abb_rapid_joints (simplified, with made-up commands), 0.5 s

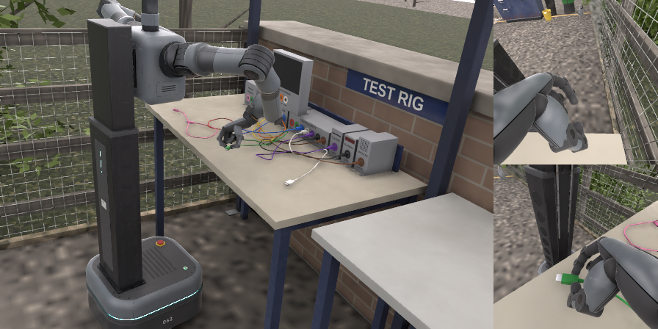R joints 64 97 -104 119 -61 67 95, 231 -276 887, -39 -27 -88, -36 93 -12, 4, tips 16 30 108, 25 56 110, 6 45 62, -14 43 56. L joints 97 110 -119 119 -87 101 44, 280 439 988, 5 47 -88, 97 19 16, 18, tips 17 -22 108, 26 -70 109, 6 -44 75, -13 -40 67. Torso joints 676. Base. Camera -771 -1588 1568, 59 70 -41, 78 -62 7
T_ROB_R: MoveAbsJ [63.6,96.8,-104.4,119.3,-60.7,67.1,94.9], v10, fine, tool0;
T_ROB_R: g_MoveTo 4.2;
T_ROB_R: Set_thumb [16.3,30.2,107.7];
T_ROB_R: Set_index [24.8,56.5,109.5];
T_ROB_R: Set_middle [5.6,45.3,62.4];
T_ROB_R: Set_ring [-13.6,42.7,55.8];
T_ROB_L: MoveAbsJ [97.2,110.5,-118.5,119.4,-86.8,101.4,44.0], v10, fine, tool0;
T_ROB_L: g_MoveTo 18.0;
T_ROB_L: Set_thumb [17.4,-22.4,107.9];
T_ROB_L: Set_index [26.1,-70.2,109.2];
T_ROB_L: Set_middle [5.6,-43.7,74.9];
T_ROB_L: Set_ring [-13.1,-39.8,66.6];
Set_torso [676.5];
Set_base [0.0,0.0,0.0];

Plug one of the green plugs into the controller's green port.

T_ROB_R: MoveAbsJ [70.3,91.3,-105.5,118.7,-67.3,77.6,86.7], v60, fine, tool0;
T_ROB_R: g_MoveTo 0.0;
T_ROB_R: Set_thumb [18.8,40.5,103.8];
T_ROB_R: Set_index [23.8,46.6,102.9];
T_ROB_R: Set_middle [5.6,45.3,62.3];
T_ROB_R: Set_ring [-13.6,42.6,55.7];
T_ROB_L: MoveAbsJ [97.2,110.5,-118.5,119.3,-86.8,101.5,44.0], v10, fine, tool0;
T_ROB_L: g_MoveTo 18.1;
T_ROB_L: Set_thumb [17.6,-22.0,107.8];
T_ROB_L: Set_index [26.6,-70.2,109.1];
T_ROB_L: Set_middle [5.6,-43.3,74.7];
T_ROB_L: Set_ring [-13.3,-39.7,66.3];
Set_base [0.2,0.0,0.0];
